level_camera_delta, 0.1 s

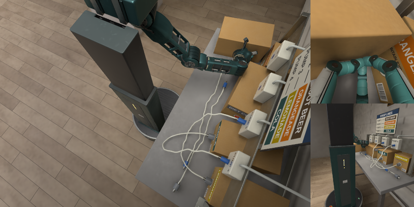R 485 942 627, 75 51 42, 50 -2 -87, 0, tips 0 -3 149, 6 4 151, -6 3 153. Base. Camera 1028, -11 94 33, 99 11 0

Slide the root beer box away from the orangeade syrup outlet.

R501497502501498500548t500527480i464478463m539477458
